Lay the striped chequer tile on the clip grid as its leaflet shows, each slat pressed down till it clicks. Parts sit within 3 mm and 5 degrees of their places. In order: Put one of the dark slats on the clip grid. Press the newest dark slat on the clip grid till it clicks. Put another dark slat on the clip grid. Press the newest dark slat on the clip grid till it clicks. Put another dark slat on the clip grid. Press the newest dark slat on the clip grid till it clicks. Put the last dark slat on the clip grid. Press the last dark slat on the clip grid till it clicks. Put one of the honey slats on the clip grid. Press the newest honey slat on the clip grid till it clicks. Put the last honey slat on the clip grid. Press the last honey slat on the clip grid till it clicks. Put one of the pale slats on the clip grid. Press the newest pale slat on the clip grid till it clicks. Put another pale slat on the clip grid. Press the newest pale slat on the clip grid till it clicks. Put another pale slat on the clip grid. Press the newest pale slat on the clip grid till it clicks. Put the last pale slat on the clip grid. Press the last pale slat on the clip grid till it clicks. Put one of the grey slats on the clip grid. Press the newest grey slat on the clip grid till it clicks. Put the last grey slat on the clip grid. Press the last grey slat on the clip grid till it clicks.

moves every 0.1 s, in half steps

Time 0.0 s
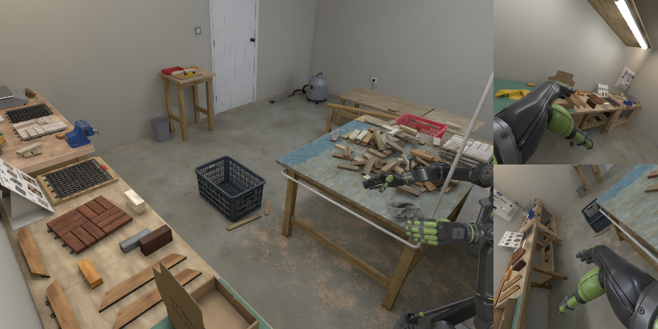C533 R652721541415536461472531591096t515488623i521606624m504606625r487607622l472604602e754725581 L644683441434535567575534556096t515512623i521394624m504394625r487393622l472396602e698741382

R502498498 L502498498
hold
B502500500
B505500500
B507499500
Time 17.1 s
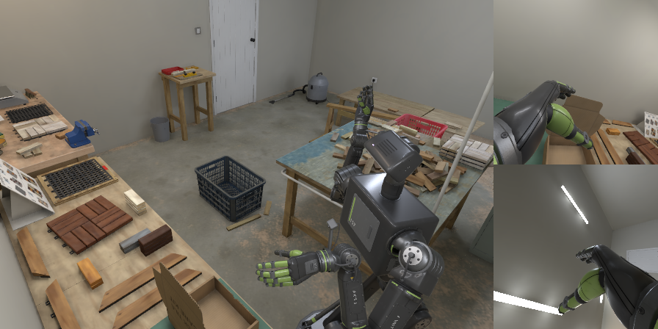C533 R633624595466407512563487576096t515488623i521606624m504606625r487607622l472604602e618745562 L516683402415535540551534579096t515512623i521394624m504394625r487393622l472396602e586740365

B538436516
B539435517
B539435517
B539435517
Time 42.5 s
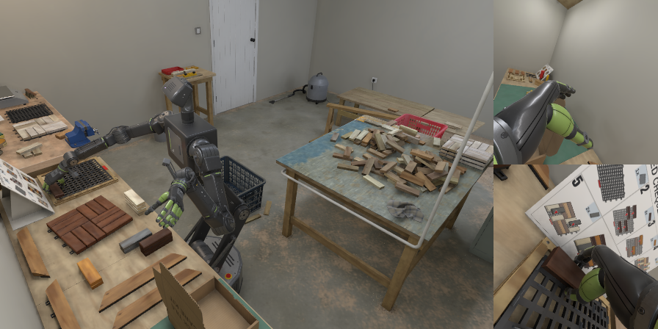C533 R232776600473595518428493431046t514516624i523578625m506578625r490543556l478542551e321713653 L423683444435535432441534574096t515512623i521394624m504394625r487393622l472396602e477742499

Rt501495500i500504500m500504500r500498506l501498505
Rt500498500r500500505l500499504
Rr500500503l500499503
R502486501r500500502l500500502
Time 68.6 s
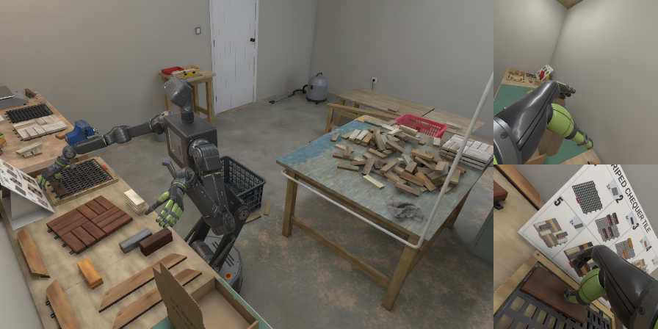C533 R230769598476597499433483428056t515511625i524582626m506582626r490540566l479539559e321713654 L423683445435535432441534574096t515512623i521394624m504394625r487393622l472396602e477742499

R493490532507500481500
R493490535508500479500
R494494526507500481500
R497498519506500483500
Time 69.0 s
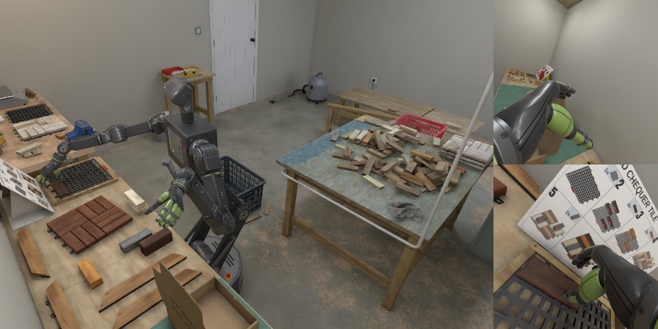C533 R228768604490599504431496428056t515511625i524582626m506582626r490540566l479539559e318708644 L423683445435535432441534574096t515512623i521394624m504394625r487393622l472396602e477742499

R504498509505500489500
hold
hold
R504498505500500500500
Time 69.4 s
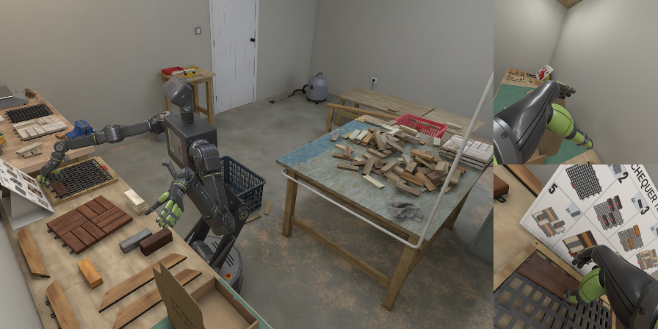C533 R228768605495600506431501427056t515511625i524582626m506582626r490540566l479539559e318703636 L423683444435535432441534574096t515512623i521394624m504394625r487393622l472396602e477742499

hold
R504498502
hold
hold
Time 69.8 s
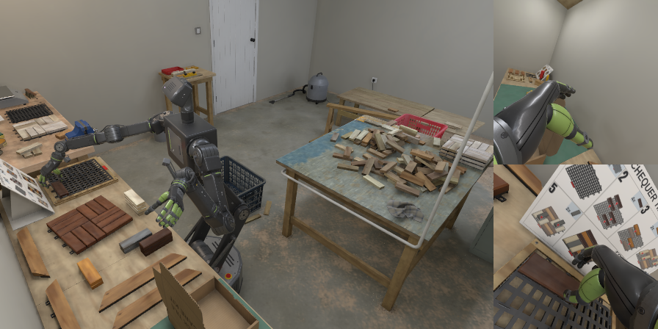C533 R228768606495600506431501427056t515511625i524582626m506582626r490540566l479539559e318703635 L423683445435535432441534574096t515512623i521394624m504394625r487393622l472396602e477742499

hold
hold
R500492509506502505500
R502490514512504511500
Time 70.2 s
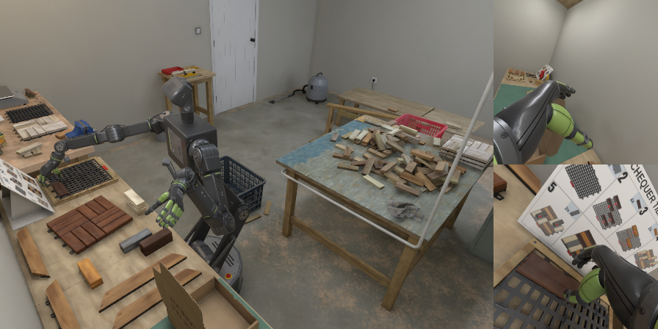C533 R228767607493599510430502428056t515511625i524582626m506582626r490540566l479539559e318705639 L423683444435535432441534574096t515512623i521394624m504394625r487393622l472396602e477742499

R509494518516506513500
R510498516520506514500
R507502517524506519500e502500539
R504512513520506517500e502498523
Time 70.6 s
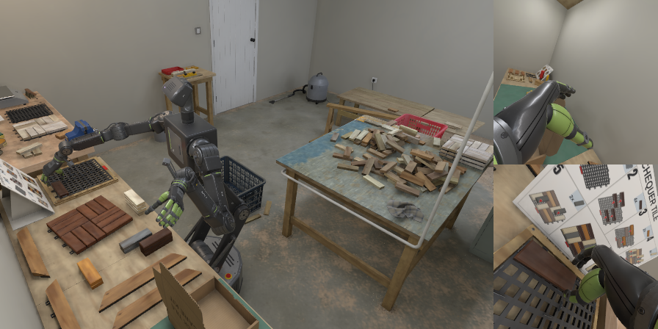C533 R229768611481595525427504432056t515511625i524582626m506582626r490540566l479539559e319707652 L423683445435535432441534574096t515512623i521394624m504394625r487393622l472396602e477742499

R503520511514506512500
R506516510508504506500
R510506512504500502500
R512498513
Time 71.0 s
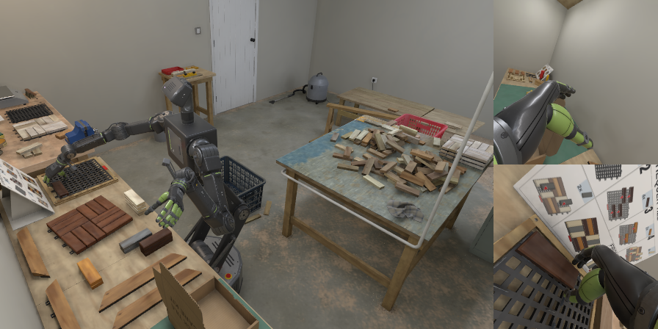C533 R230771613478593531426505433056t515511625i524582626m506582626r490540566l479539559e319708655 L423683445435535432441534574096t515512623i521394624m504394625r487393622l472396602e477742499

R511496510
R510496507
R510498507
R510498507
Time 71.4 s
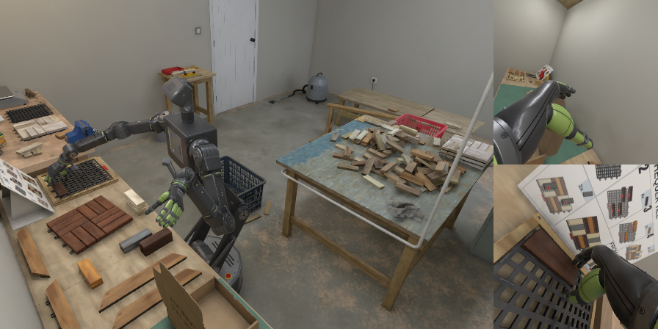C533 R231771615478593531426505433056t515511625i524582626m506582626r490540566l479539559e320708659 L423683445435535432441534574096t515512623i521394624m504394625r487393622l472396602e477742499

R508496506
R504486497497500501500
R501476485493500501500
R498478470485498499500
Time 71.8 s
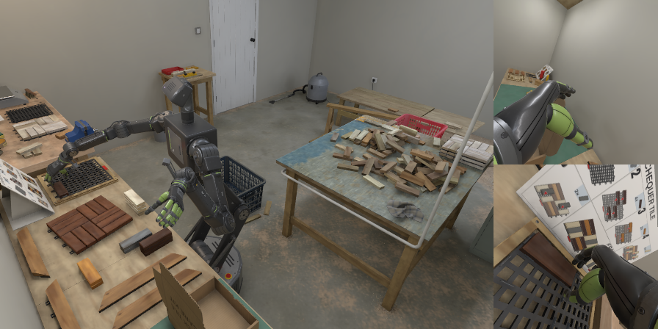C533 R232768613478594527426502433056t515511625i524582626m506582626r490540566l479539559e320707660 L423683445435535432441534574096t515512623i521394624m504394625r487393622l472396602e477742499

R496488460478494500500
R497494453472494502500
R496496455470494502500
R495500462472494502500
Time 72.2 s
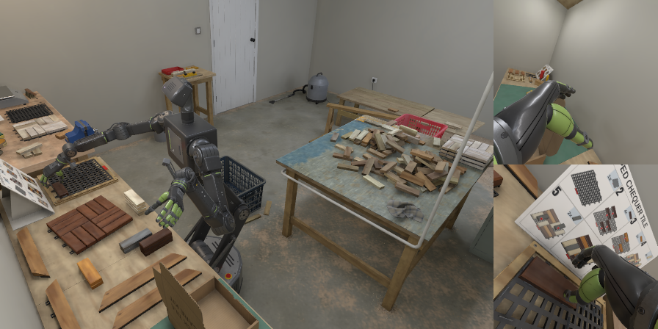C533 R230767602477597506429488431056t515511625i524582626m506582626r490540566l479539559e320709658 L423683445435535432441534574096t515512623i521394624m504394625r487393622l472396602e477742499

R497504471479496501500
R499504484488498501500
hold
hold
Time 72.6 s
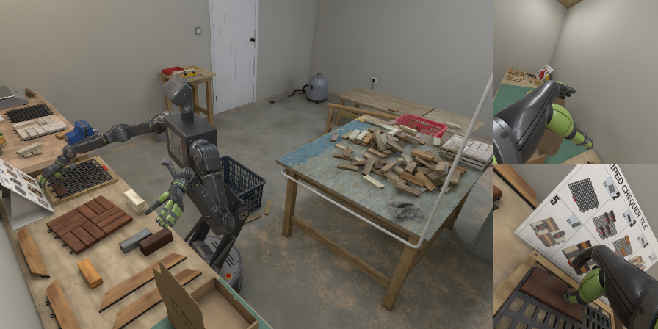C533 R230768599477597499430482431056t515511625i524582626m506582626r490540566l479539559e321711655 L423683445435535432441534574096t515512623i521394624m504394625r487393622l472396602e477742499

hold
R502498501
R502500501
R501512498
R502524496
